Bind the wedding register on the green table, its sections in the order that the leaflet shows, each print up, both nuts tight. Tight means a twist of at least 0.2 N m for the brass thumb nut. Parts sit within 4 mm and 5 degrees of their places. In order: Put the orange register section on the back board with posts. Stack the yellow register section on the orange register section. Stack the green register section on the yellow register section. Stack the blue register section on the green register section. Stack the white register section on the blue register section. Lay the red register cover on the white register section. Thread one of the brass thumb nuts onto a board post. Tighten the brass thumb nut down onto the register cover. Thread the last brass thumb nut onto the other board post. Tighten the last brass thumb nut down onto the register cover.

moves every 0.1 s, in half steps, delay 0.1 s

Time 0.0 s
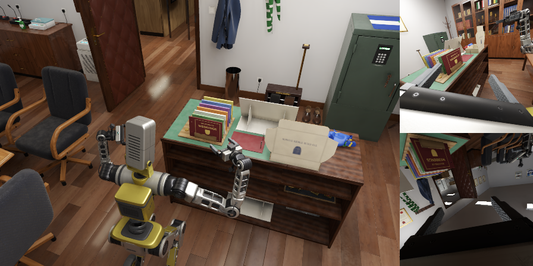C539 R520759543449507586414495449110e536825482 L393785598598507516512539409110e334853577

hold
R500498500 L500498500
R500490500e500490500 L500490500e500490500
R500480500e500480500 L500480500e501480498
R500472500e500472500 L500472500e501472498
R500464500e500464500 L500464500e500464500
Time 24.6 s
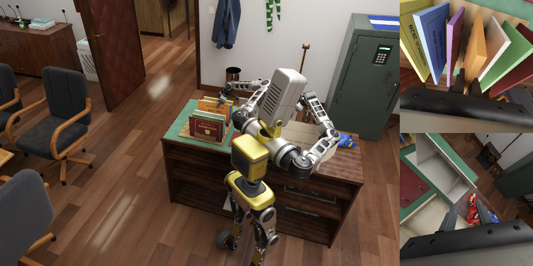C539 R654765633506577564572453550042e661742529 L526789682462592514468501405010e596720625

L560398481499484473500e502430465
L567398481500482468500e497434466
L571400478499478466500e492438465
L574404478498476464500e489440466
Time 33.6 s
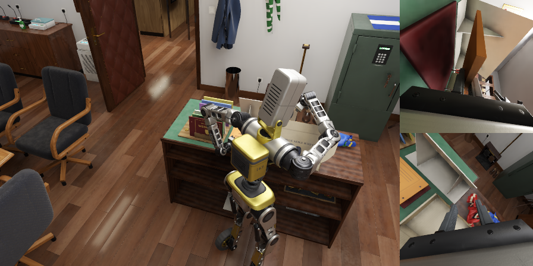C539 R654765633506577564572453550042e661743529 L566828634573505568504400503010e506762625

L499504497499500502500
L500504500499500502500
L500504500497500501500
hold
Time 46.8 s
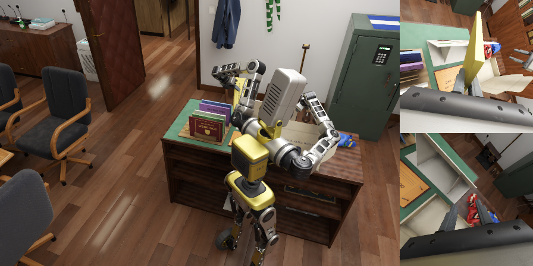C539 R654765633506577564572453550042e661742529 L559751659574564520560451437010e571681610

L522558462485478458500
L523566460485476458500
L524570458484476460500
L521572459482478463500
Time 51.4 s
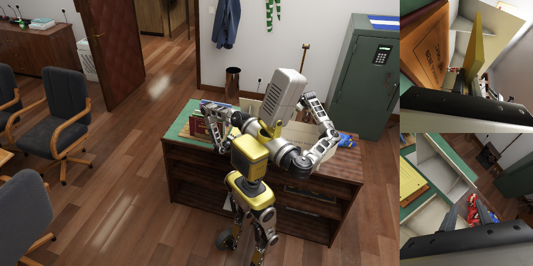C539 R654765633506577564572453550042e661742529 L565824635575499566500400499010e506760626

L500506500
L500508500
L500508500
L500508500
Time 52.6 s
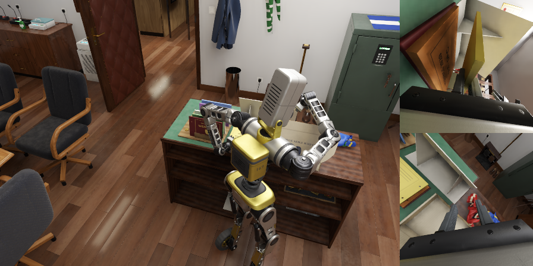C539 R654765633506577564572453550042e661742529 L565828635575504567502400503010e506762625

L500508500
L500508500497500508500
L500508500
hold
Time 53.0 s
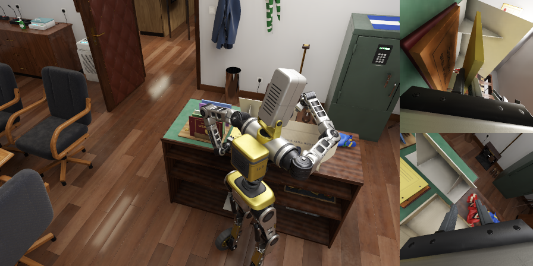C539 R654765633506577564572453550042e661742529 L565829635574503567502400503010e505762625

hold
L500506500496500509500
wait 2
L502506501497500508500
L502500501501500506500
L501496503502500504500
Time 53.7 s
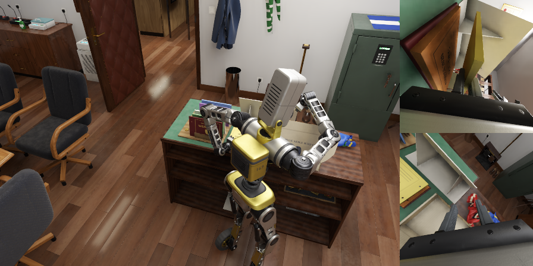C539 R654765633506577564572453550042e661743529 L565829635574504567502400504010e505762625

L498494503
L496494502
hold
hold
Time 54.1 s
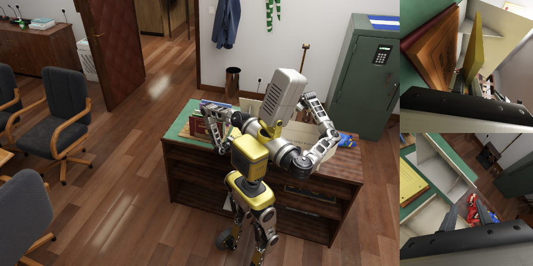C539 R654765633506577564572453550042e661742529 L565828635575505566504400503010e506761625

L503498499
L507498497
hold
hold
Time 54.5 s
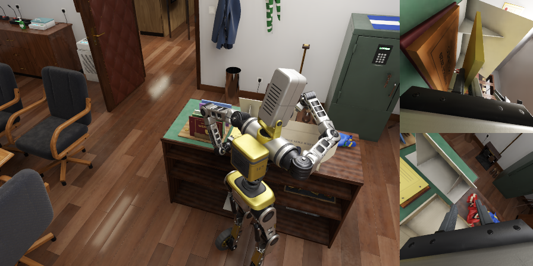C539 R654765633506577564572453550042e661742529 L565828635574505567504400503010e506761625

L500498500
L497498498
hold
hold
L502498504
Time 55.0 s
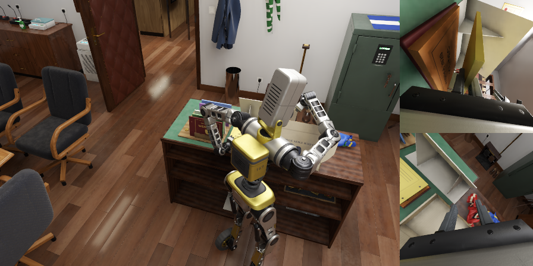C539 R654765633506577564572453550042e661742529 L565828634574505567504400503010e506761625

L504498508
L503498507
hold
L500498500
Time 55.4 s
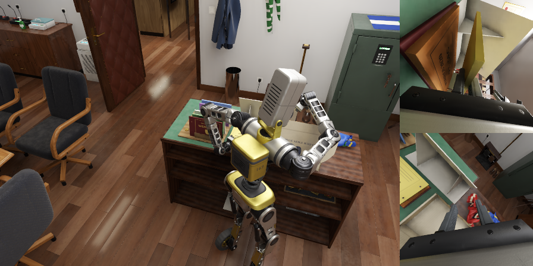C539 R654765633506577564572453550042e661742529 L565828635575505566504400503010e506761625

L498498499
L498502499
L499504497499498502500
L500504500
L500504500497500501500
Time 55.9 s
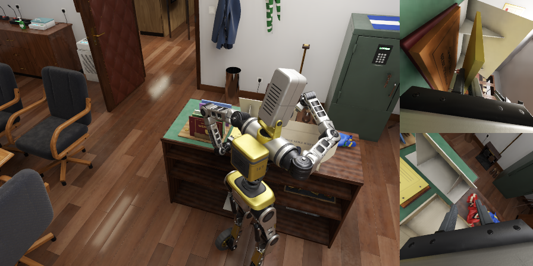C539 R654765633506577564572453550042e661742529 L565829635574507567505400504010e506761625

L500504500
L500500500500500500500
hold
hold
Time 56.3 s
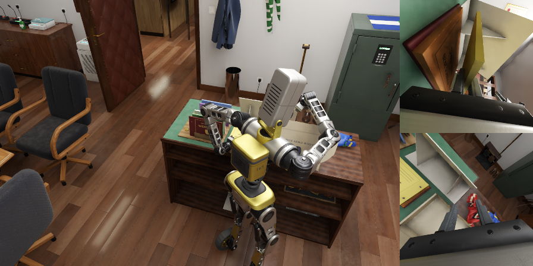C539 R654765633506577564572453550042e661742529 L565830635574508566506400505010e506761625

L500498500501500498504
hold
L500500500500500500510
L500500500500500500506
hold
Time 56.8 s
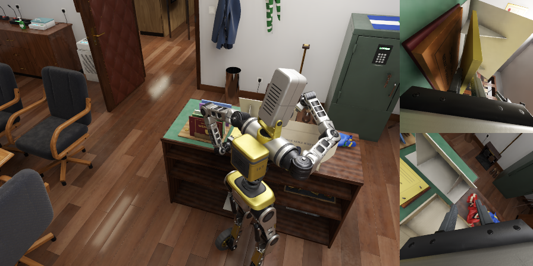C539 R654765633506577564572453550042e661742529 L565830635574508566506400506016e506761625

hold
L500498500500500500515
hold
hold
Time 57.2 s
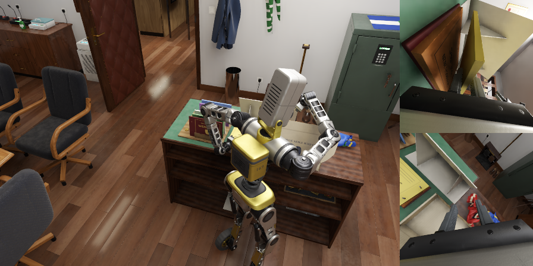C539 R654765633506577564572453550042e661742529 L565830635574509566506400506031e506761626

L500500500
L500500500501500498514
hold
L500498500500500500511
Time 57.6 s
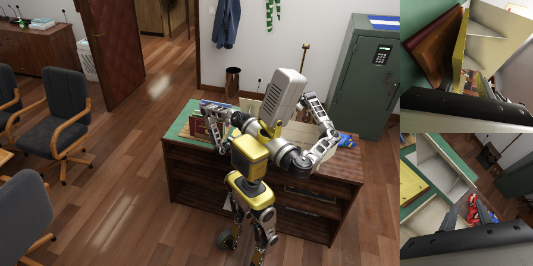C539 R654765633506577564572453550042e661742529 L565830635574508566506400506045e506761625

L498500499
L497500498502500501504
L491500492
L486500485
